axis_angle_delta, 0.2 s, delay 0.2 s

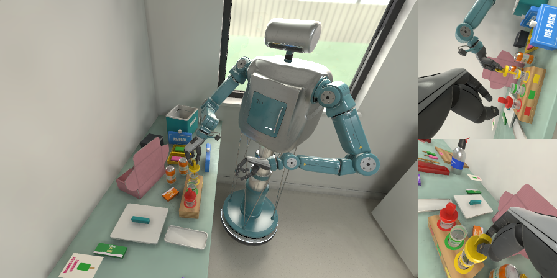R 502 -100 184, 6 20 -98, 96 -27 0, 0, tips 16 35 124, 17 56 125, 7 44 63. L 399 117 208, 68 -17 -71, -29 83 -48, 6, tips 15 -32 124, 16 -62 125, 6 -44 74. Base. Camera 928 489 837, -54 -62 -57, -77 64 4

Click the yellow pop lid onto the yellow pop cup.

right position: 0.0 0.0 -4.0; rotation: 0.38 -0.90 0.21 0.1; thumb: 0.4 2.7 -1.2; index: 0.4 -2.6 -1.3; middle: 0.0 0.0 0.0
left position: 0.0 0.0 0.0; gripper: 0.7; thumb: 0.0 0.0 0.0; index: 0.0 0.0 0.0; middle: 0.0 0.1 0.0
base: 0.0 0.0 0.0
